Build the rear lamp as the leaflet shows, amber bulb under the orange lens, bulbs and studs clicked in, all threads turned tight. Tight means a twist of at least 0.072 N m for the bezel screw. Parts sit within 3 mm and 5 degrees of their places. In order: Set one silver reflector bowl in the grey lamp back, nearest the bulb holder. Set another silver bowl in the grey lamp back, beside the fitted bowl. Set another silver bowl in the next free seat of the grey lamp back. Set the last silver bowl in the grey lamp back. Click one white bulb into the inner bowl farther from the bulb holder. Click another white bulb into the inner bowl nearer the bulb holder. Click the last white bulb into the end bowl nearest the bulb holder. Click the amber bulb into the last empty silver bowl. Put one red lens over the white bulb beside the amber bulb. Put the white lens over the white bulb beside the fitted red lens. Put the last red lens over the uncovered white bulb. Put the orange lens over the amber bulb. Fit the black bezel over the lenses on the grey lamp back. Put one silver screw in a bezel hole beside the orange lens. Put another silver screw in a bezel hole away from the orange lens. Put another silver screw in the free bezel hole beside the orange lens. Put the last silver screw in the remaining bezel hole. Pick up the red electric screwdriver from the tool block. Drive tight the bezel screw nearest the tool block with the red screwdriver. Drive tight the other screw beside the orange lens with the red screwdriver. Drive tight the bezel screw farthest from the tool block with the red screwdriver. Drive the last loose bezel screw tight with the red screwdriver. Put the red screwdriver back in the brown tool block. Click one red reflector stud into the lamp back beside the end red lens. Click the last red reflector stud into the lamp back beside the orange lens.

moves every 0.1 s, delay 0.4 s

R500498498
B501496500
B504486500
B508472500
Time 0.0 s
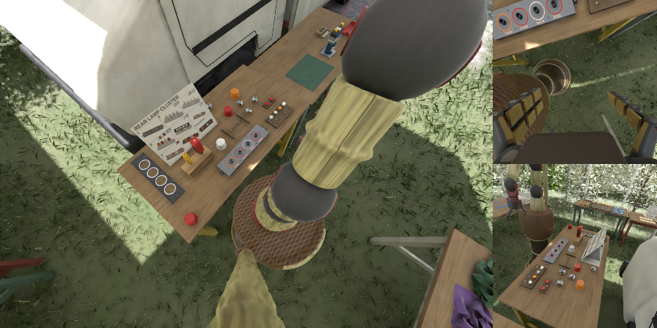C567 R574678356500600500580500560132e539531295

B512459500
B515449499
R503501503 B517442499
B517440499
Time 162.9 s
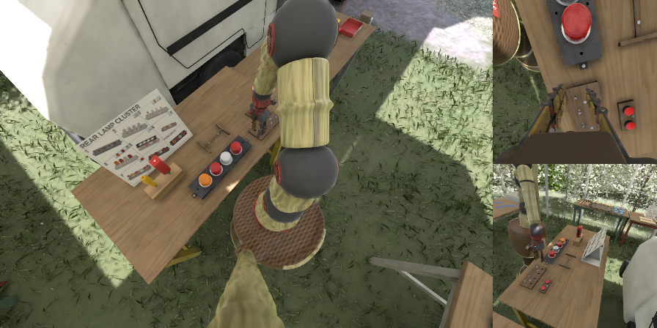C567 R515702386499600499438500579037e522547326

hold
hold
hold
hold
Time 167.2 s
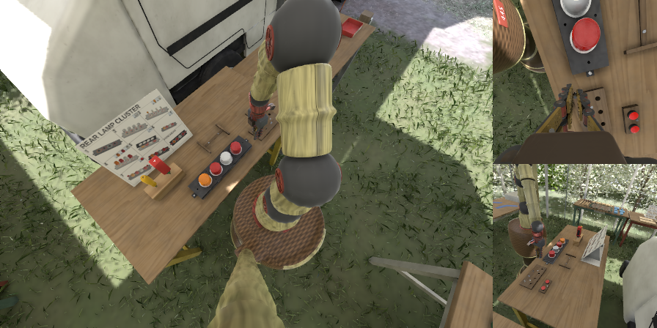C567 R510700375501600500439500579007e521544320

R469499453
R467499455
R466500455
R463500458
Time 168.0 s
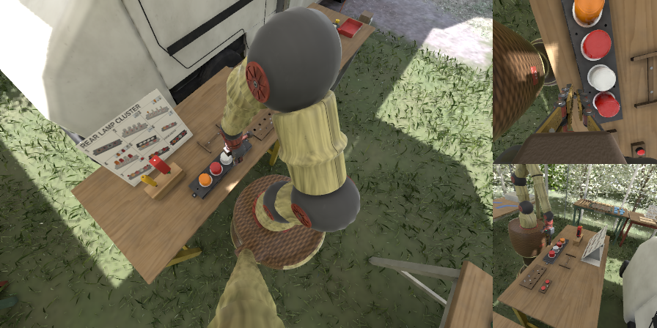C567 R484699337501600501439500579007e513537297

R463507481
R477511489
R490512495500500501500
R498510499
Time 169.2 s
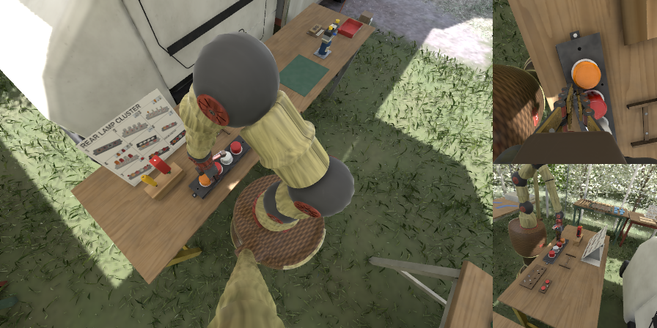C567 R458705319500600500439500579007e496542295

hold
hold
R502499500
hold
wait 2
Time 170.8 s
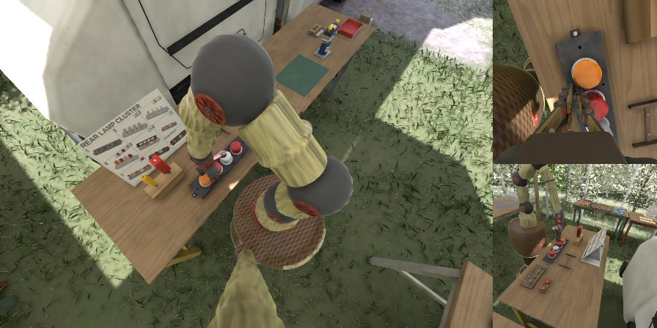C567 R458707319501600500439500579007e495543296

R502502500
R502505500
R502505500
R501503500
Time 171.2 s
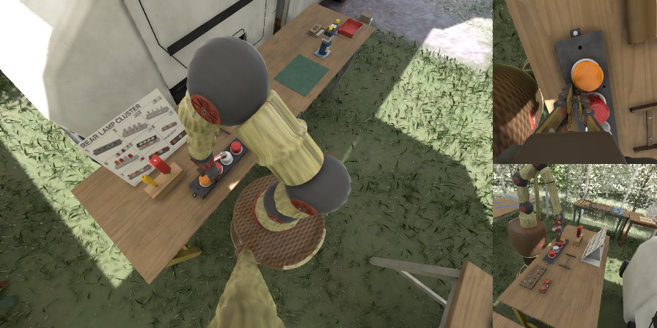C567 R458709319500600500438500578007e494544297

hold
hold
R501500500
R501498500
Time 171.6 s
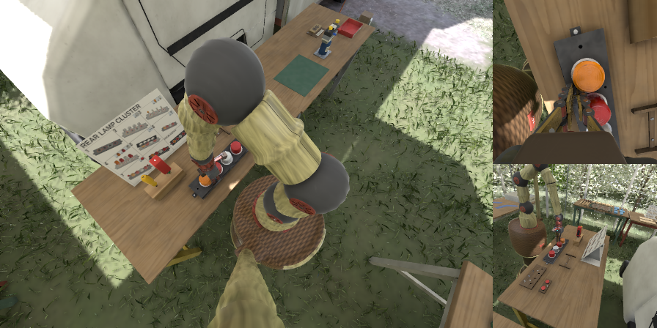C567 R458711319500600500438500578007e492545298

R501497499
R501497499
R501499499
R501501500
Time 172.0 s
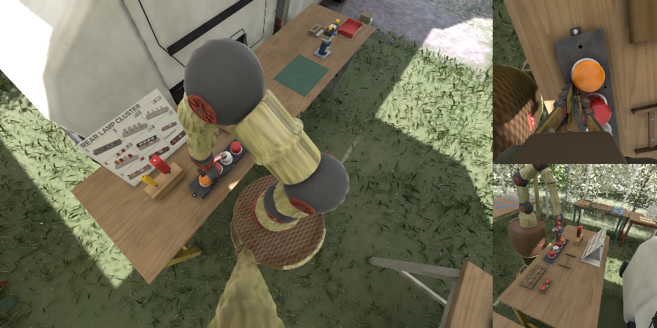C567 R458711320500600500438500578007e492545298

R501502500
R501501500
R501500500
hold
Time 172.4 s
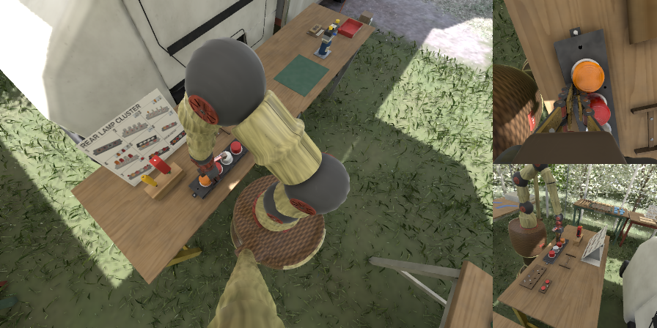C567 R458711319500600500438500578007e492545298

hold
R501500500
R501501500
hold
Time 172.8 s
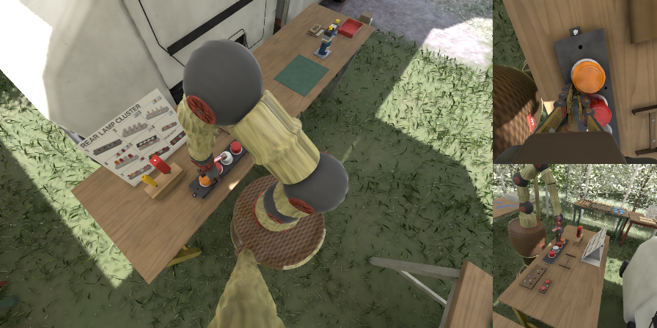C567 R458712319500600500438500578008e492546298

R501500500500500500510
R501500500500500500507
hold
hold
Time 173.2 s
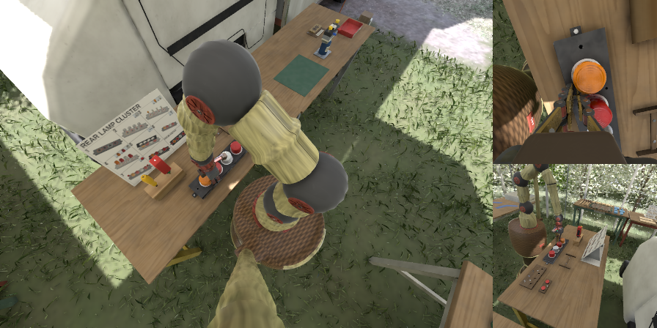C567 R458712319500600500438500578007e491546299

hold
hold
hold
hold
hold
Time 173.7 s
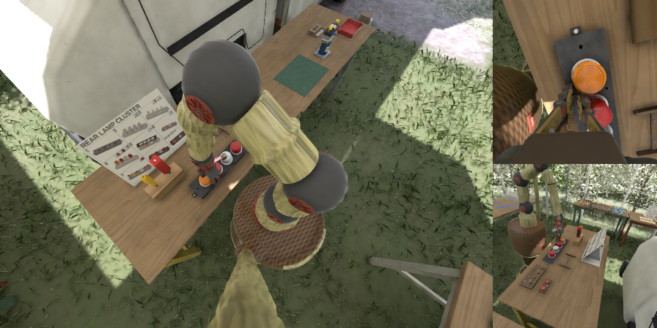C567 R458712319500600500438500579010e491546299

hold
hold
hold
hold
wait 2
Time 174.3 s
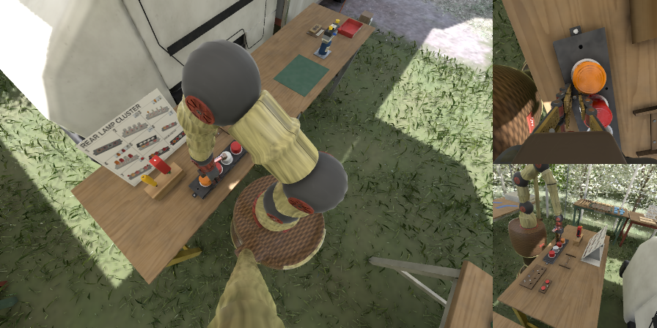C567 R458712319500600500438500578015e491546299

hold
R502487500
R502475500
R502467501
R504469504
R512475514
R521481525500500500503
R531487534
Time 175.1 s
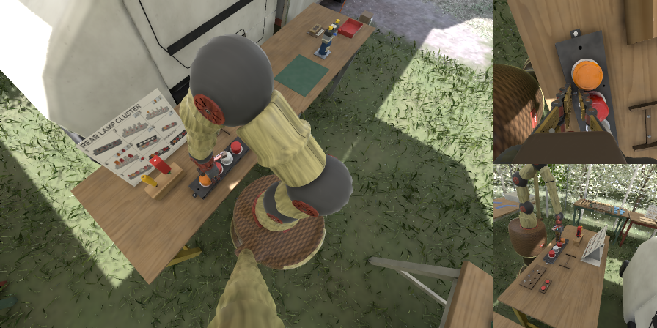C567 R458706319500600500438500578015e495543296

R535492539
R538496541
R538498542
R538499542
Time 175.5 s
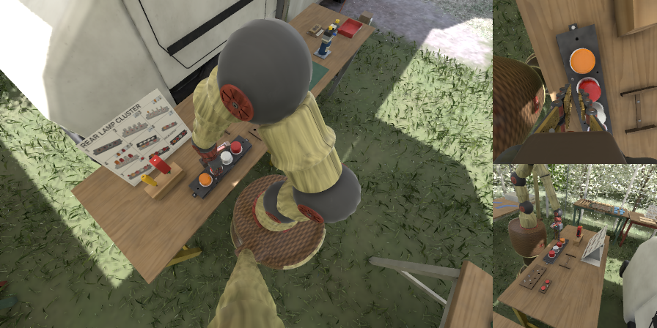C567 R464697327499600500438500578015e505538293

R537499542
R537499542
R538499542
R538499542
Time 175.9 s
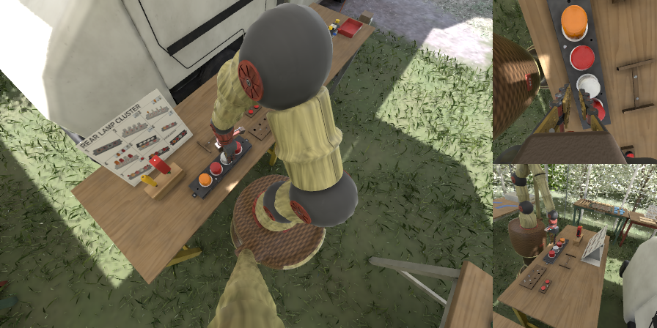C567 R479695343499600499438500579018e511537298

R538499542
R537499542
R537500541
R537501541
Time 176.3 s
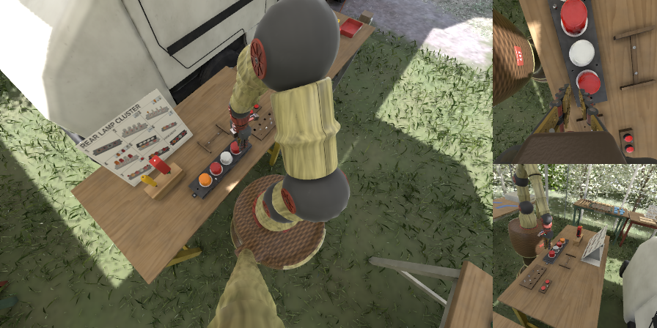C567 R494695361499600499438500578018e515539306

R537502542
R536506542
R535511539
R529519531
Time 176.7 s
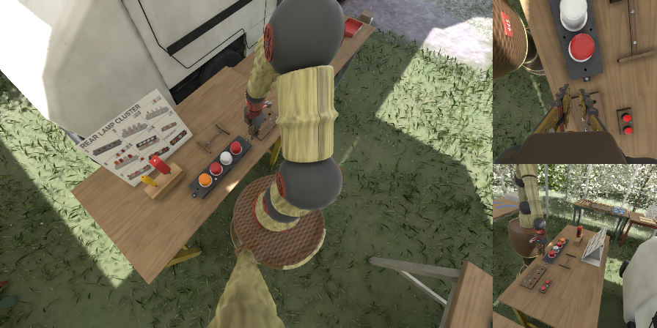C567 R509696378499600499438500579018e520541316

R521524523
R511523512
R504517504
R500510499
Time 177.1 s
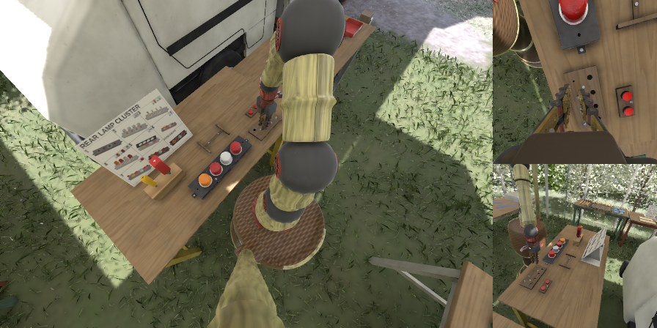C567 R523699394499600499438500579018e525547328

R499505498
R500502499
hold
R500499499
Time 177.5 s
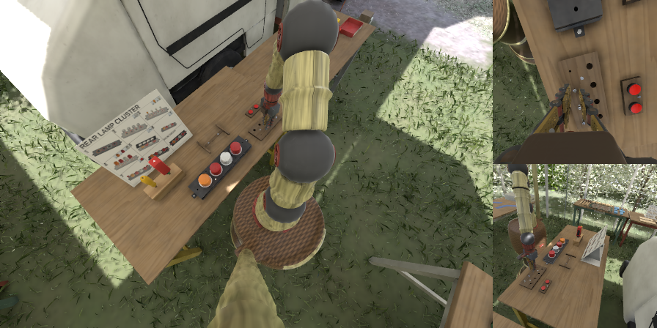C567 R527708399500600500438500579018e528554337

hold
hold
hold
R499498498
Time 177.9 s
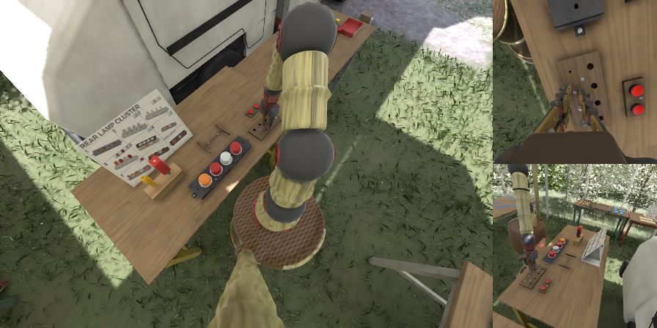C567 R527709399500600500438500578018e528555338

R498498498
hold
hold
hold
hold
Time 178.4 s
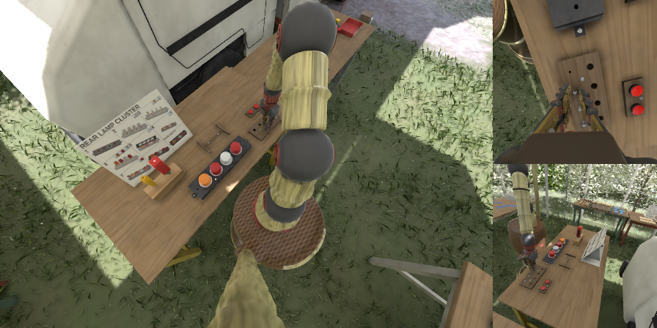C567 R527709399500600500438500578018e528555338

hold
R500498498
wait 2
R500505499
R500511499
R500512499
R500507499
R500503498
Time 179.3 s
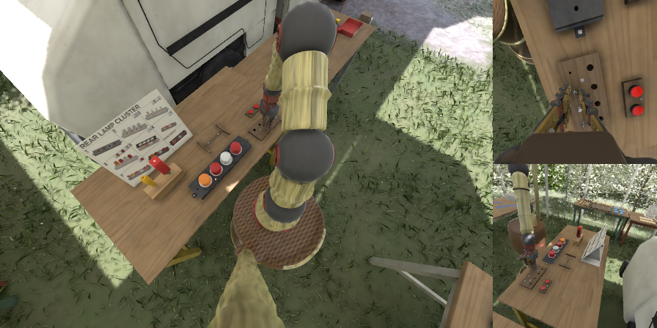C567 R527709399500600500438500578018e527554338

hold
hold
R500498499500500500482
hold
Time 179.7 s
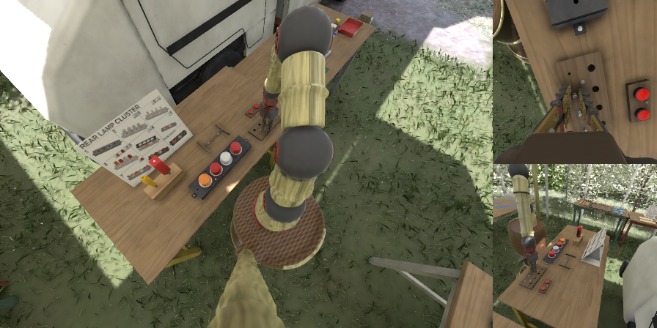C567 R527714399500600500438500578018e527557340

hold
hold
hold
hold
hold
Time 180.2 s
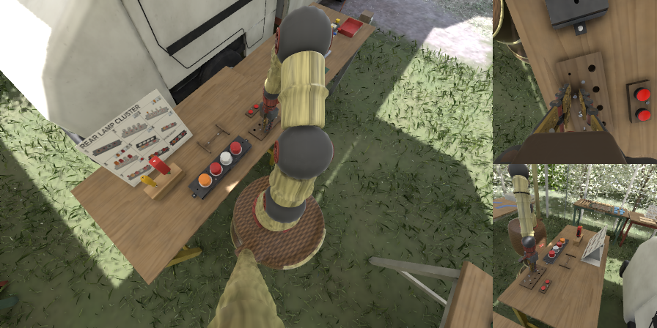C567 R527714399500600500438500578017e527558341

hold
hold
hold
R500489499
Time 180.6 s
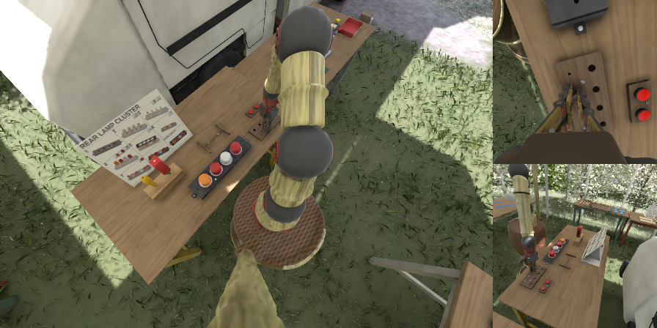C567 R527714399500600500438500578008e527558341

R499479498
R499468493
R498465484
R495470472
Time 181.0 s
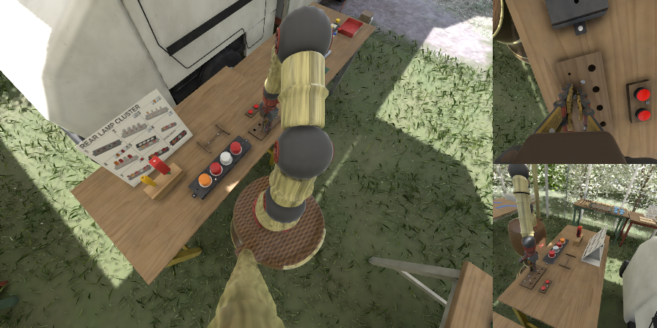C567 R527714399500600500438500578008e527558341

R491482459
R483492452
R475497452
R467499455
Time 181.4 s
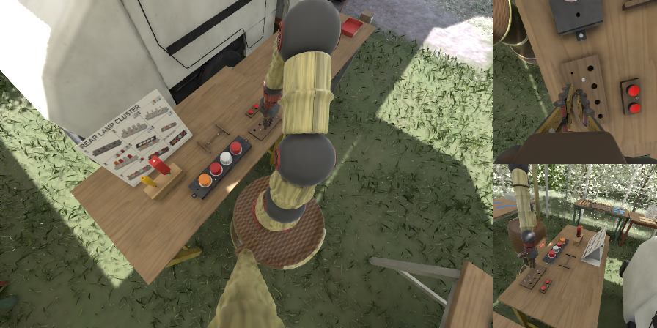C567 R527703396500600501438499579008e527550332

R461499458
R457499462
R456499464
R455500466
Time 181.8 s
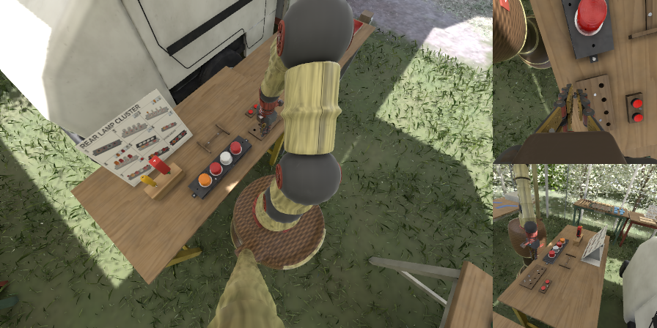C567 R520699379500600501438500579008e524543320

R454501468
R458503472
R465506477
R478510485
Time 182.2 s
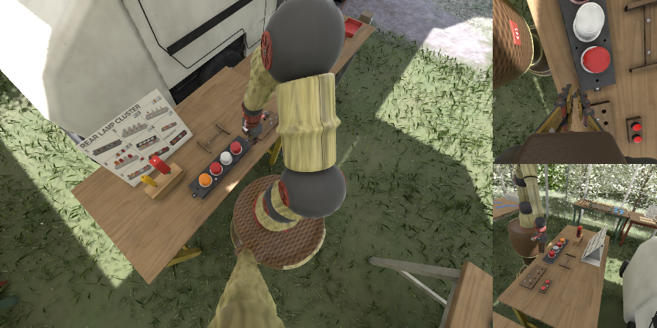C567 R503699363501600501438500579008e517540310

R490512493
R498509499
R501505500
R501502500
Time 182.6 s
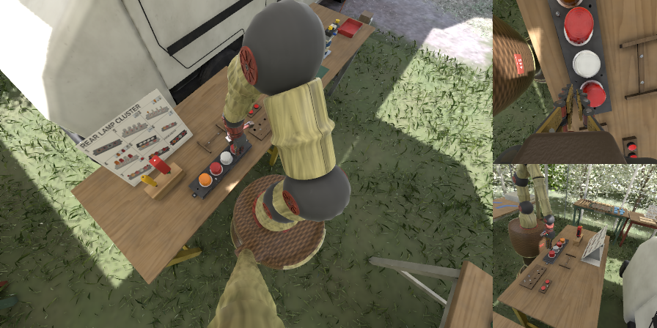C567 R486701352501600501438500578008e510540307

hold
hold
hold
hold
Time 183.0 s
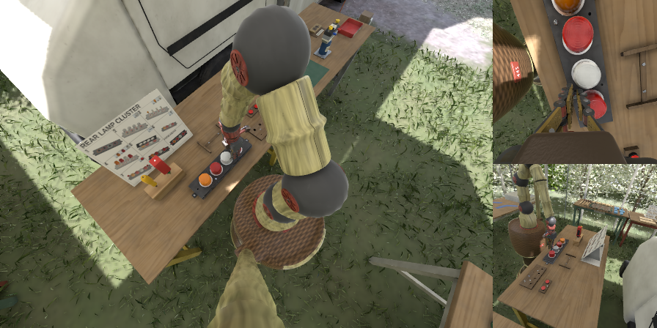C567 R483705350500600500438500579008e508542309

hold
R502499501
hold
hold
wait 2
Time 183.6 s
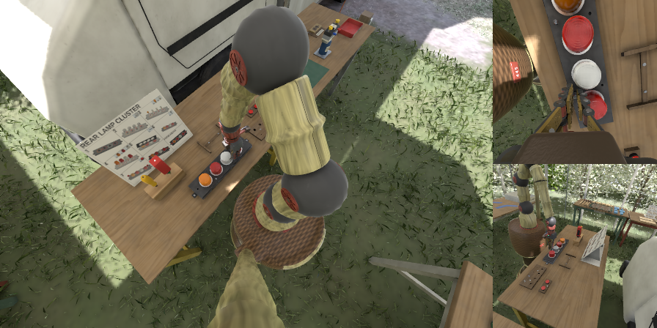C567 R483705350500600500438500578008e507543309

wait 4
R501504499
R501508499
R501509499
R501506500
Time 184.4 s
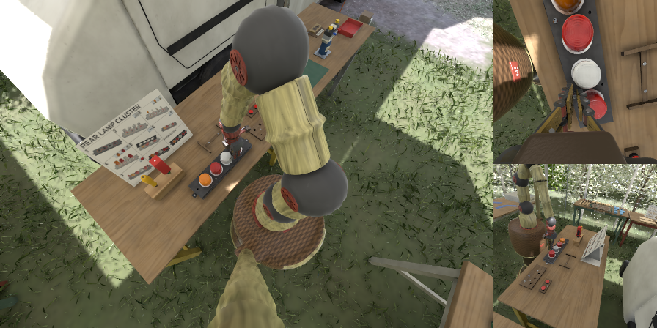C567 R483705350500600500438500579008e508543309

hold
hold
hold
hold
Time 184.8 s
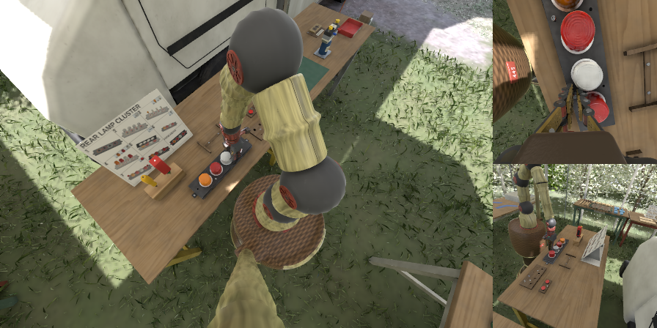C567 R483709350500600500438500578008e506544312

R501502500
R501505500
R501506499
R501503499
